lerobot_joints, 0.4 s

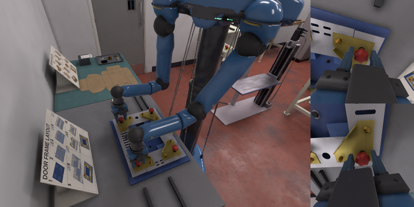R joints 23 -8 111 0 -103 -90, 363 -332 68, 0 1 -100, 92 -38 0, 46. L joints -29 29 63 0 -92 93, 537 -39 68, 0 0 -100, 90 -44 -1, 46. Torso joints 804. Base. Camera 874 281 861, -64 -43 -64, -58 81 3
{"right_j1.pos": 22.7, "right_j2.pos": -7.7, "right_j3.pos": 111.3, "right_j4.pos": 0.4, "right_j5.pos": -103.5, "right_j6.pos": -90.1, "right_grip.pos": 49, "left_j1.pos": -29.2, "left_j2.pos": 28.6, "left_j3.pos": 63.5, "left_j4.pos": -0.1, "left_j5.pos": -92.4, "left_j6.pos": 92.9, "left_grip.pos": 49, "t1.pos": 803.6, "forward.pos": 0.0, "left.pos": 0.0, "turn_left.pos": 0.0}

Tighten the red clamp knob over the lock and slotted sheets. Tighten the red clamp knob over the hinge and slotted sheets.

{"right_j1.pos": 22.7, "right_j2.pos": -7.5, "right_j3.pos": 111.0, "right_j4.pos": 0.4, "right_j5.pos": -103.5, "right_j6.pos": -137.4, "right_grip.pos": 29, "left_j1.pos": -29.2, "left_j2.pos": 28.2, "left_j3.pos": 64.2, "left_j4.pos": -0.2, "left_j5.pos": -92.3, "left_j6.pos": 105.2, "left_grip.pos": 29, "t1.pos": 803.6, "forward.pos": 0.0, "left.pos": 0.0, "turn_left.pos": 0.0}
